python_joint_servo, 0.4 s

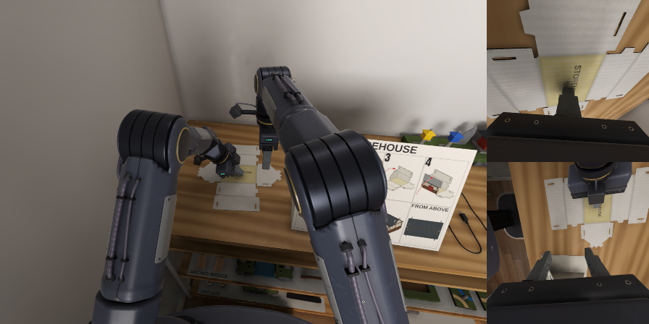R joints -51 53 -48 62 17 85 100, 523 -7 190, -5 0 -100, 100 5 -5, 60. L joints -21 53 -30 82 46 42 59, 608 82 18, 25 -45 -86, 97 5 25, 0. Torso joints 519. Base. Camera 54 9 653, 69 7 -72, 11 -99 0
right.servo_j([-0.895, 0.924, -0.834, 1.083, 0.303, 1.491, 1.745])
right.gripper.move(0.060)
left.servo_j([-0.370, 0.930, -0.517, 1.429, 0.808, 0.735, 1.027])
left.gripper.move(0.000)
torso.move(0.519)
base.move(0.000, 0.000, 0.000)

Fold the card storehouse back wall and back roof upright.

right.servo_j([-0.830, 1.045, -0.792, 0.971, 0.343, 1.468, 1.772])
left.servo_j([-0.375, 0.821, -0.491, 1.643, 0.824, 0.640, 0.934])
